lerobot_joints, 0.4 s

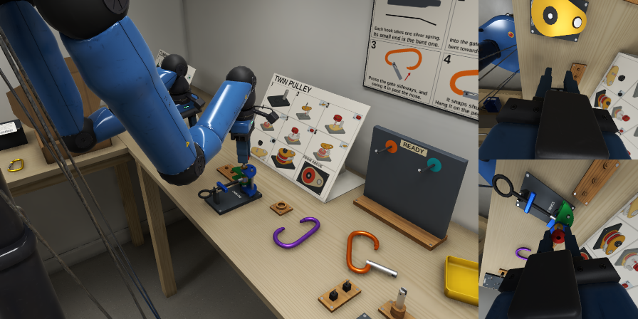R joints -27 20 90 0 -110 -102, 498 -4 135, 0 0 -100, 78 62 0, 26. L joints -2 1 117 0 -112 87, 446 204 146, 10 0 -99, 99 -9 10, 27. Torso joints 831. Base. Camera -83 -731 652, 53 69 -49, 78 -63 -4
{"right_j1.pos": -26.8, "right_j2.pos": 19.6, "right_j3.pos": 90.2, "right_j4.pos": 0.1, "right_j5.pos": -109.6, "right_j6.pos": -101.7, "right_grip.pos": 28, "left_j1.pos": -1.9, "left_j2.pos": 1.2, "left_j3.pos": 116.6, "left_j4.pos": -0.1, "left_j5.pos": -111.8, "left_j6.pos": 86.7, "left_grip.pos": 28, "t1.pos": 831.2, "forward.pos": 0.0, "left.pos": 0.0, "turn_left.pos": 0.0}

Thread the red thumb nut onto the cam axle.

{"right_j1.pos": -27.0, "right_j2.pos": 19.8, "right_j3.pos": 90.0, "right_j4.pos": 0.1, "right_j5.pos": -109.5, "right_j6.pos": -102.6, "right_grip.pos": 0, "left_j1.pos": -1.9, "left_j2.pos": 1.2, "left_j3.pos": 116.6, "left_j4.pos": -0.1, "left_j5.pos": -111.8, "left_j6.pos": 86.7, "left_grip.pos": 28, "t1.pos": 831.2, "forward.pos": 0.0, "left.pos": 0.0, "turn_left.pos": 0.0}
